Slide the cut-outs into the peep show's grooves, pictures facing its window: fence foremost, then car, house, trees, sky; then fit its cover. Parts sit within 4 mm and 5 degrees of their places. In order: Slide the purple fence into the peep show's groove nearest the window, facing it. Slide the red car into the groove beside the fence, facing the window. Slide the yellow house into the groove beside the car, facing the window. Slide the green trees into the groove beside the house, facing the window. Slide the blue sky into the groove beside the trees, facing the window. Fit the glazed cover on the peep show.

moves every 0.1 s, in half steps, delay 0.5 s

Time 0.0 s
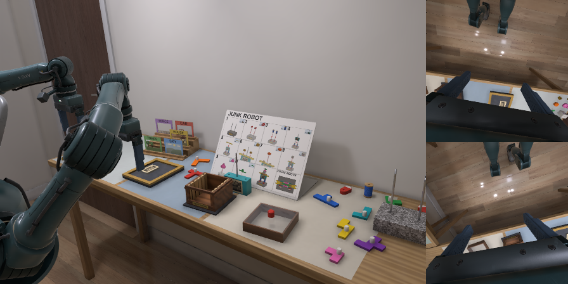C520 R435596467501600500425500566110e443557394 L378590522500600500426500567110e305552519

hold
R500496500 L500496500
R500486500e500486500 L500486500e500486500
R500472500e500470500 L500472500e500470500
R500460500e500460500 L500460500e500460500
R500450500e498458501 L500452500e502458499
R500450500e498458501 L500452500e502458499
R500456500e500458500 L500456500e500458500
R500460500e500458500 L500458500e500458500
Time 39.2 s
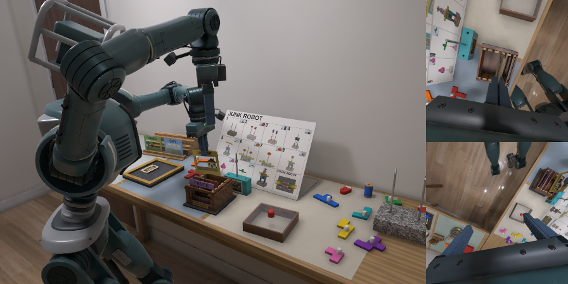C520 R494562455501600500493500600110e448523397 L484624542509599495445500416002e451582614

L492502507493500488500
L495510503497500495500
L498510501
L500506500
L500504500
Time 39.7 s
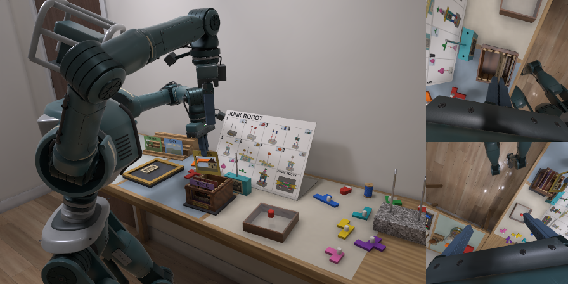C520 R494562455501600500493500600110e448523397 L484624542513599491446500416002e447582617

hold
hold
hold
L500486500501500502500
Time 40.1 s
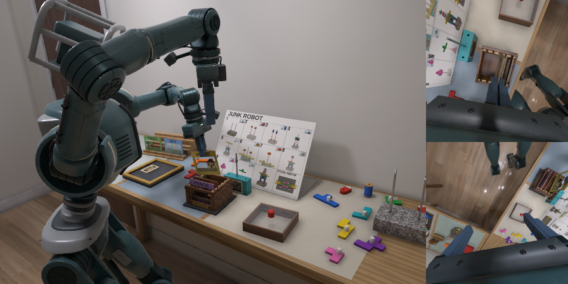C520 R494562455501600500493500600110e448523397 L483625543517598489446500416002e445583618

L502476499502500503500
L507482496508500509500
L510496494511500514500
L508506493509500511500
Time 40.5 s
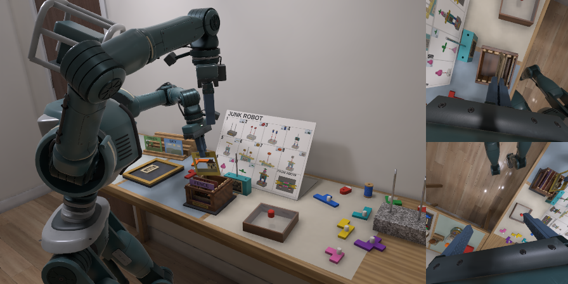C520 R494562455501600500493500600110e448523397 L483626543517598489446500416002e445583618

L503510498
L500508500
L500506500
L500504500
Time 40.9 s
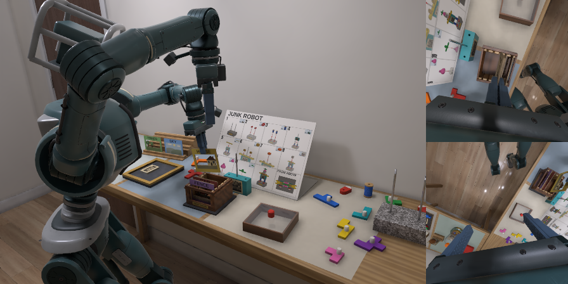C520 R494562455501600500493500600110e448523397 L484622542510599493446500416002e450581614

hold
hold
L498520501498500501500
L499540503
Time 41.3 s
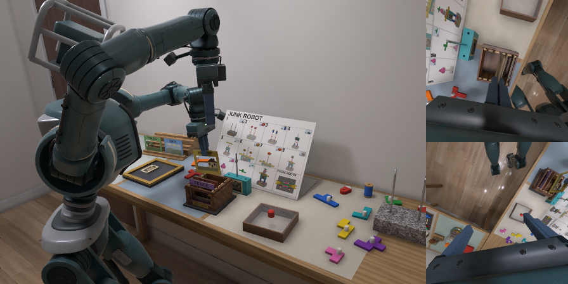C520 R494562455501600500493500600110e448523397 L484624542509599495446501416002e452582613

L501542502498500501500
L500532500
L496522500
L495514503
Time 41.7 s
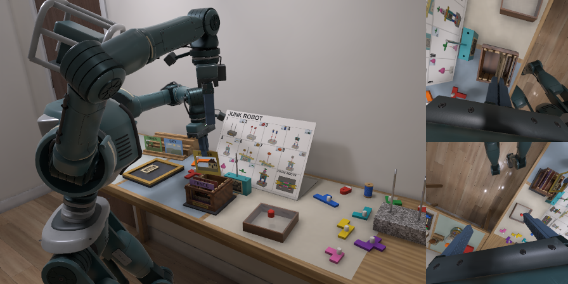C520 R494562455501600500493500600110e448523397 L484626542509599495446500416002e451583614

L500512500503500505500
L503518498506500510500
L506532494507500512500
L507544496507500512500e524510479
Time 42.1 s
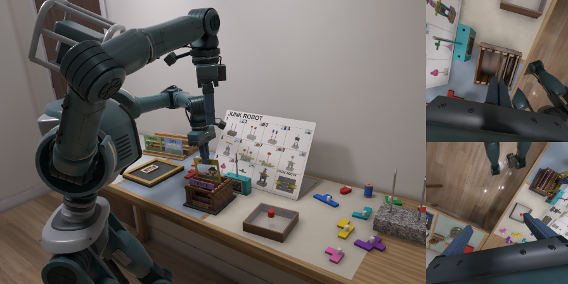C520 R494562455501600500493500600110e448523397 L484633542508599494446499416002e450586614

L503552498
L502554499502500503500
L500544500
L500532500
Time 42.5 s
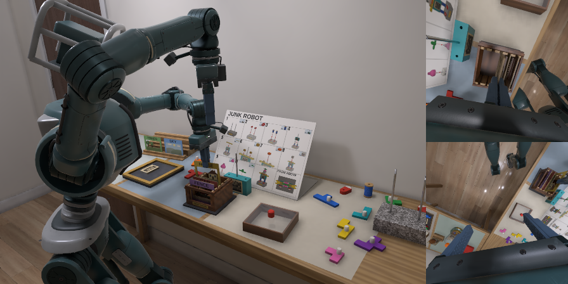C520 R494562455501600500493500600110e448523397 L485637541503600497446499416002e453588612

L500516500
hold
hold
hold
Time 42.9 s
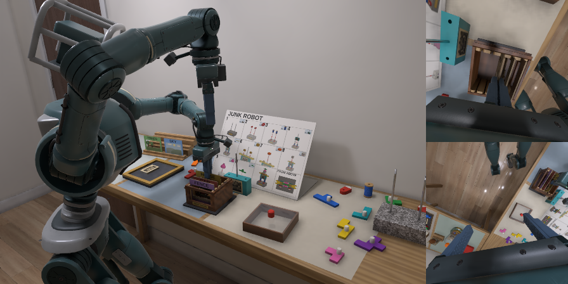C520 R494562455501600500493500600110e448523397 L485648541499600499446499416002e455592610

L500504500500500500512
hold
hold
hold
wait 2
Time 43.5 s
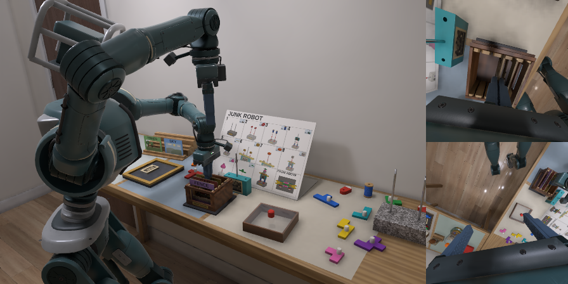C520 R494562455501600500493500600110e448523397 L485650541499600499446499416002e454592610

L500484500
L500466500
L500454500
L499450503500500500508
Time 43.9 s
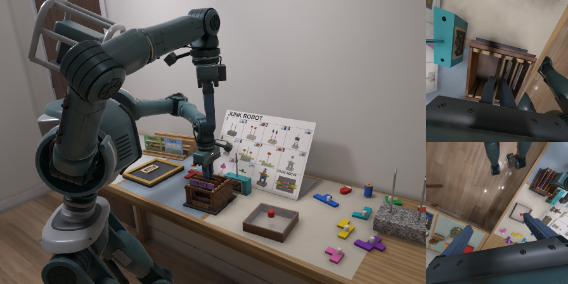C520 R494562455501600500493500600110e448523397 L485650541499600499446499416014e454593610

L496460516
L490476538
L482486567
L474490590
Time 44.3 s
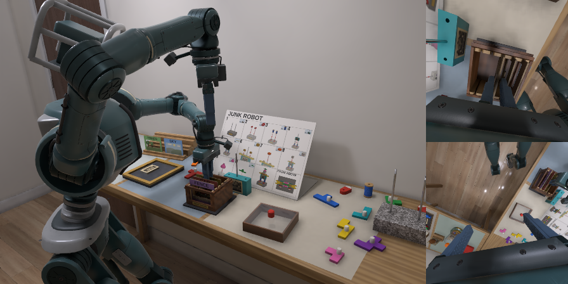C520 R494562455501600500493500600110e448523397 L485646541500600499446499416014e455590610

L469492600
L465496602500498500500
L463498603
L462498601
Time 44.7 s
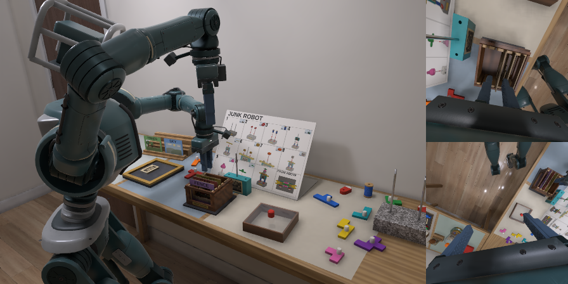C520 R494562455501600500493500600110e448523397 L484638547500600499446499416022e447587616

L460498601501498502500
L459500599
L455500601503498501500
L453500598502498499500
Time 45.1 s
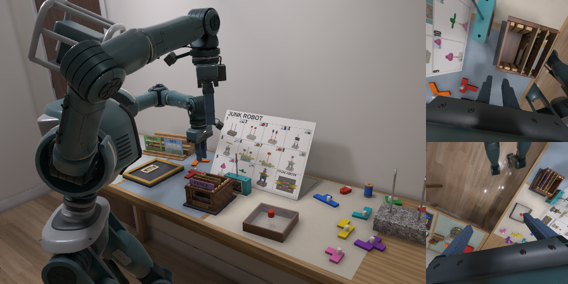C520 R494562455501600500493500600110e448523397 L477637569500600499446499416022e424584626

L451502594500498500500e410488489
L449502595500496500500
L448502593
L442504595501498502500
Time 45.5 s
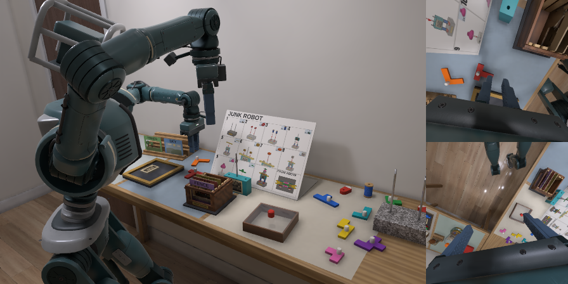C520 R494562455501600500493500600110e448523397 L469637591500600499447499415022e401579628

L442504590501498502500
L439504590e449492477
L440504587502498499500e454500478
L436504589e463500480
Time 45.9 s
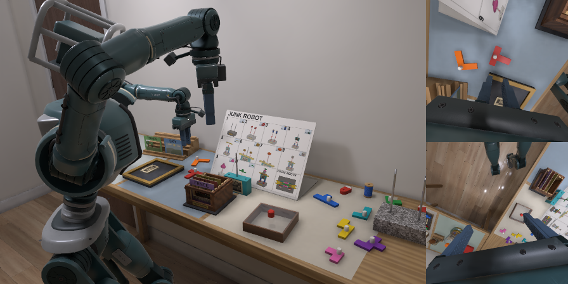C520 R494562455501600500493500600110e448523397 L458637612500600499449499414022e382576625

L435504587500498500500e465496481
L433506584501498502500e475498485
L431508583e477496485
L429508580e485500490
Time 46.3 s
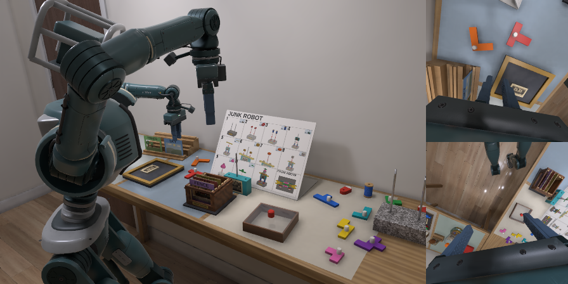C520 R494562455501600500493500600110e448523397 L445638631500600499450499413022e370574620

L428508578500498500500e489502493
L432510573e492504495
L442512560e496506498
L457514544
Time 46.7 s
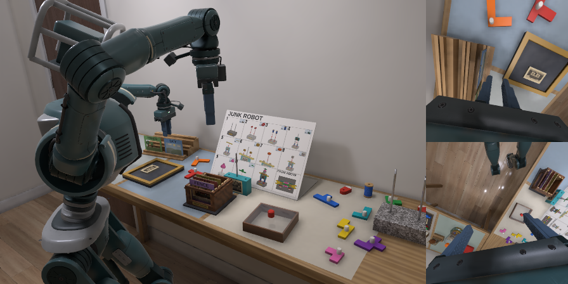C520 R494562455501600500493500600110e448523397 L431639650500600499452500412022e364574616

L475514524
L490512511
L498510504
L498506501
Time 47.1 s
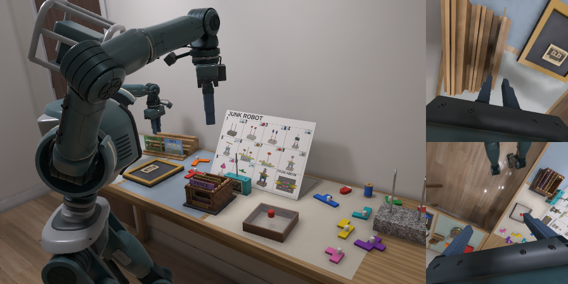C520 R494562455501600500493500600110e448523397 L416641667501600499453500412022e362575615

L500504500
hold
hold
hold
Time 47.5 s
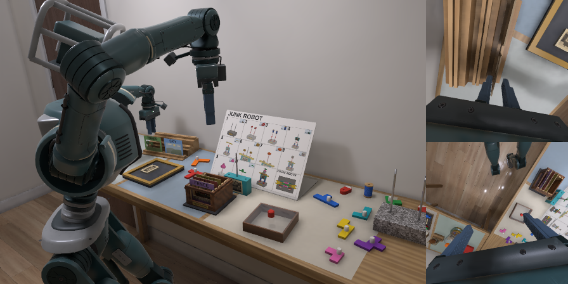C520 R494562455501600500493500600110e448523397 L411644672500600500453500412022e363575616

L498514501
L497530502502500499500
L498538504
L498534501
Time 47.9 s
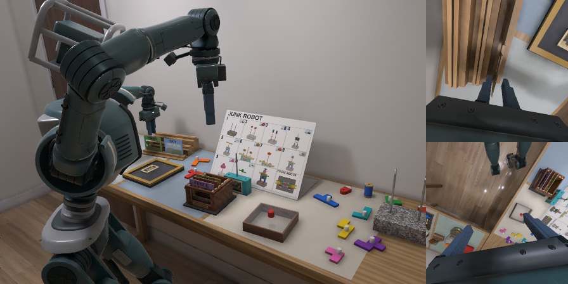C520 R494562455501600500493500600110e448523397 L411645672500600500453500412022e363575616

L500520500
L500506500
hold
L500500500500500500478
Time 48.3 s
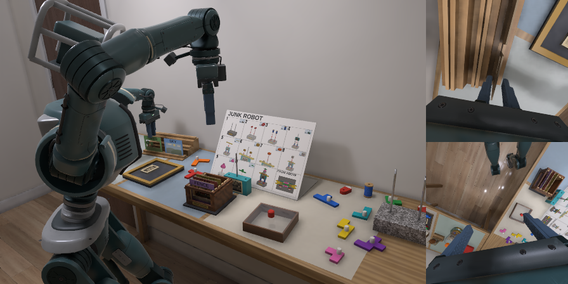C520 R494562455501600500493500600110e448523397 L411650672501600500453501412022e363576616

hold
hold
hold
hold
hold
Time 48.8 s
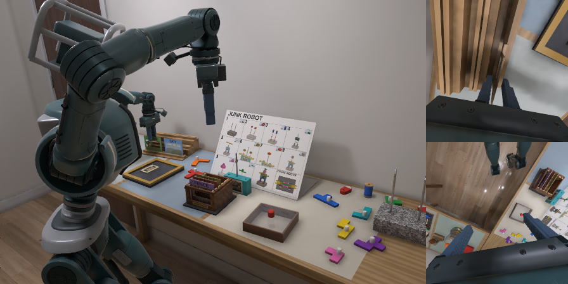C520 R494562455501600500493500600110e448523397 L411652672501600500453501412022e364577616

hold
hold
L500484500
L500464500e492498495
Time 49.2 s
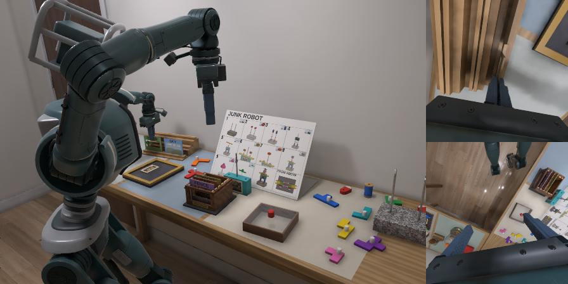C520 R494562455501600500493500600110e448523397 L411653672501600500453501412002e364577616

L500442500
L500426500
L501412497
L506410494e494486494
L524418479499500498500
L546436456
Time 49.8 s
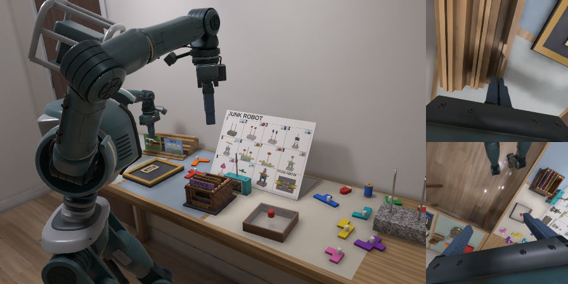C520 R494562455501600500493500600110e448523397 L411647672501600500453501412002e363576616

L564452439497502499500
L572466429
L573478424499502498500
L577482417498502497500e516506511
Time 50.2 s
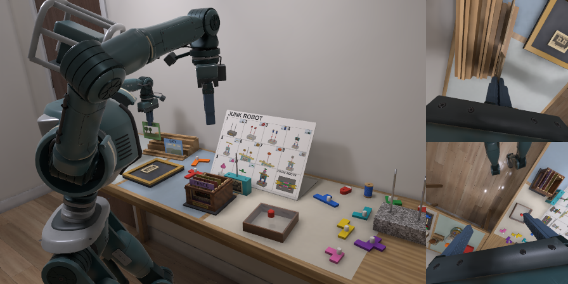C520 R494562455501600500493500600110e448523397 L412628671501600501453501412002e361572614

L574486417
L573490415498502497500
L569494413
L568496411496502498500
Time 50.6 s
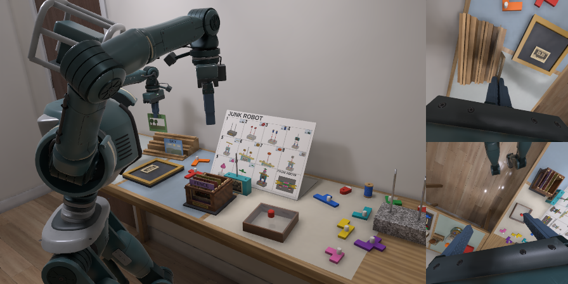C520 R494562455501600500493500600110e448523397 L425619657502600500452500412002e363569615

L565498410496504498500e542514524
L564498408498504497500
L561500408498502497500
L559502407
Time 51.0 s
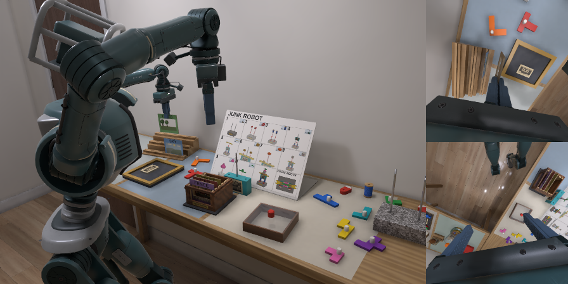C520 R494562455501600500493500600110e448523397 L441616639503600499450501413002e369570619

L558502403498502497500
L556504402498502497500
L553504401496502498500
L551506402496502498500
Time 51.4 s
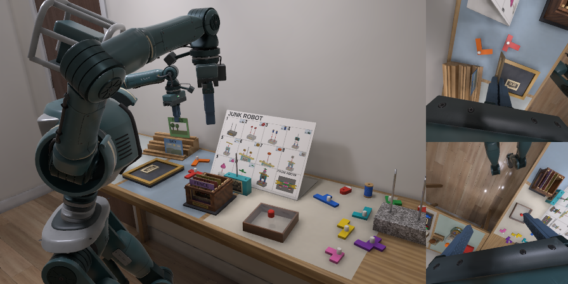C520 R494562455501600500493500600110e448523397 L455615619505600498448500414002e380573624

L547508400498502497500
L545510399
L544510397499502498500
L541510397e616520473
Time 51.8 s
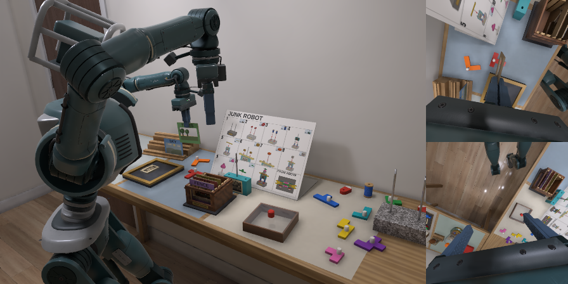C520 R494562455501600500493500600110e448523397 L467616598506600496447500415002e398576628

L539512398499500498500
L534514401
L526516415
L520516435
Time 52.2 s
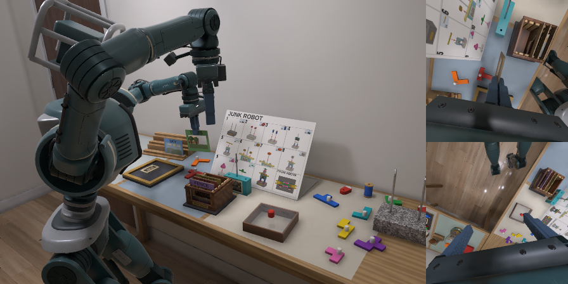C520 R494562455501600500493500600110e448523397 L477618576508600495446500416002e422583627

L513514462
L505514481
L502510492
L501506497
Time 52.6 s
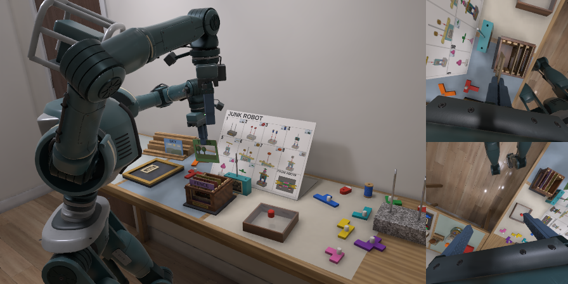C520 R494562455501600500493500600110e448522397 L485621554508600495446500416002e445587618

hold
L501502502
hold
hold
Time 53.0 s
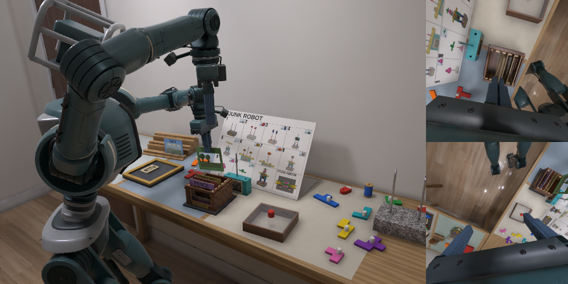C520 R494562455501600500493500600110e448523397 L487624546508600495446500416002e450589614

L498520501499502498500
L497538502
L498540501
L501532502
L499520503
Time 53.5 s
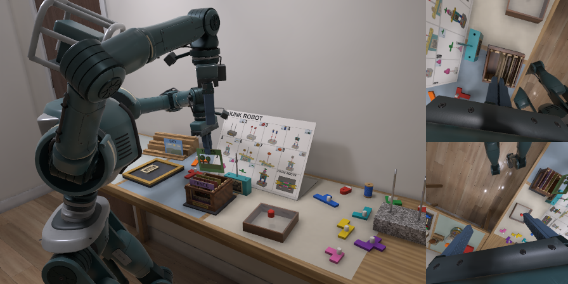C520 R494562455501600500493500600110e448523397 L487624546508599495446500416002e450589614

L495514503
L498512501502500503500
L503516498506500510500
L507530496508500514500
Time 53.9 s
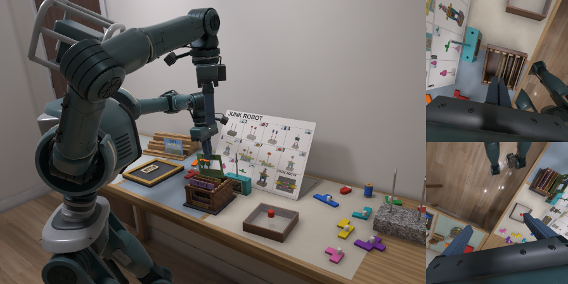C520 R494562455501600500493500600110e448523397 L487631547509599494445500416002e447592615

L507544496507500512500
L505552497504500507500
L501556497
L500544500
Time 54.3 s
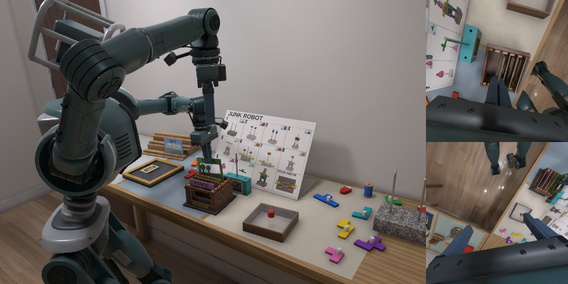C520 R494562455501600500493500600110e448523397 L487634547508600495445500416002e448594614

L500530500
L500516500
hold
hold
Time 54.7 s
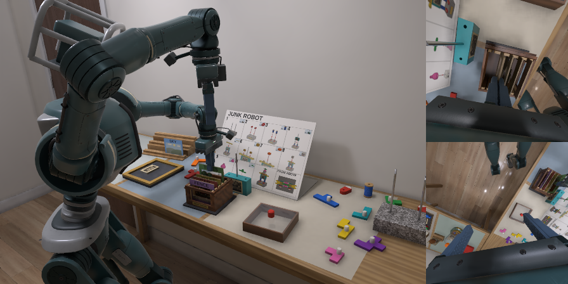C520 R494562455501600500493500600110e448523397 L488644546500600499445499416002e451598611

L500502500500500500512
hold
hold
hold
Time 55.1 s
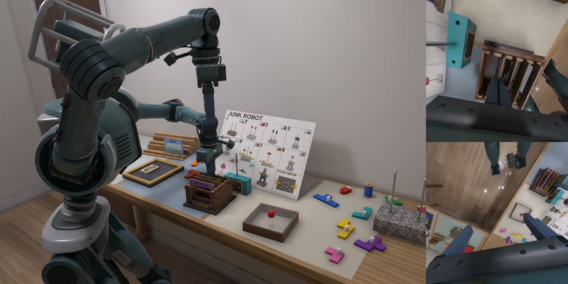C520 R494562455501600500493500600110e448522397 L488650546501600499445499416002e450600611

hold
hold
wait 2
L500482500
L500464500
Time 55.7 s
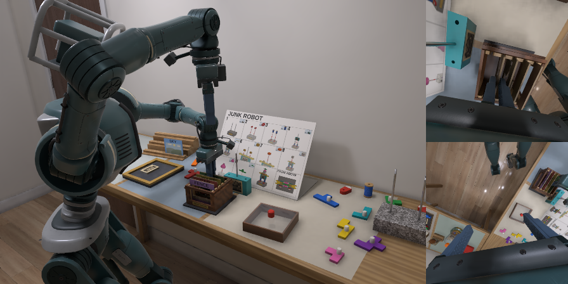C520 R494562455501600500493500600110e448523397 L488650546500600499445499416014e450600611

L500452500
L499452503500500500508
L496460521
L490474546
L484484575
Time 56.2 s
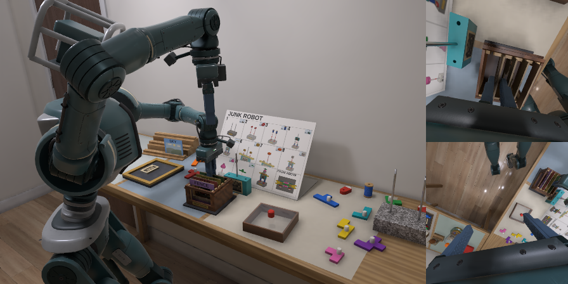C520 R494562455501600500493500600110e448523397 L488646546501600499445500416014e451598611

L478492597501500502500
L473494607501498502500
L469496609
L466498607500498500500
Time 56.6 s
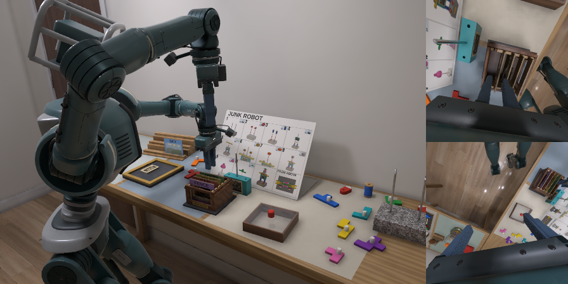C520 R494562455501600500493500600110e448523397 L487638551501600499445500416022e448594615

L464500608500496500500
L462500604
L461500602503498501500
L459502603503496501500e417466501
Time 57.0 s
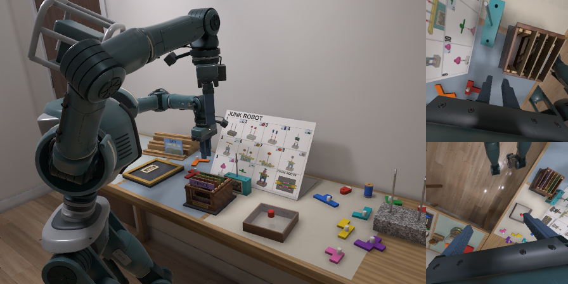C520 R494562455501600500493500600110e448523397 L482636573500600499446499416022e428588625

L456504603501496502500e421472496
L452504603e427474490
L450504600500498500500
L449506598500496500500
